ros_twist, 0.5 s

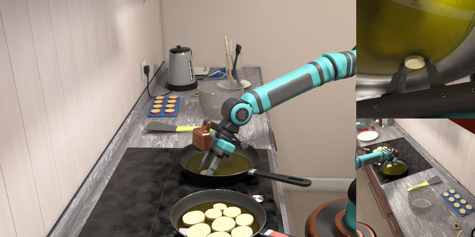R 808 1 22, 55 6 -83, -11 99 0, 36. Camera 1311 1169 717, -31 -88 -37, -93 35 -5

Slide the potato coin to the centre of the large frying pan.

twist: {linear: {x: -0.008, y: -0.003, z: 0.005}, angular: {x: 0.00, y: 0.01, z: 0.00}}
gripper: {position: 0.029}
